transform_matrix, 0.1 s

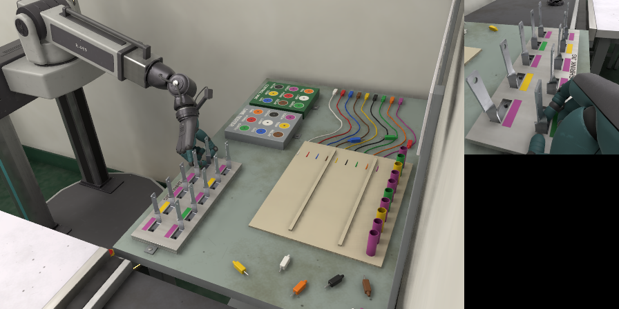R 698 -140 814, 60 7 -80, -5 -99 -12, 4, tips 18 30 105, 18 65 105, 7 34 79, -8 30 71, -18 30 63. Base. Camera 1239 -952 1517, -41 71 -57, 89 45 -7
matrix: 0.797 -0.052 0.602 0.698 -0.113 -0.991 0.065 -0.140 0.594 -0.120 -0.796 0.814; gripper: 0.004; thumb: 0.018 0.030 0.105; index: 0.018 0.065 0.105; middle: 0.007 0.034 0.079; ring: -0.008 0.030 0.071; little: -0.018 0.030 0.063
base: 0.000 0.000 0.000

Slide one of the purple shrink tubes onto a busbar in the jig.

matrix: 0.797 -0.052 0.602 0.698 -0.113 -0.991 0.065 -0.139 0.594 -0.120 -0.796 0.815; thumb: 0.018 0.031 0.104; index: 0.018 0.065 0.104; middle: 0.006 0.035 0.083; ring: -0.008 0.031 0.074; little: -0.018 0.032 0.069
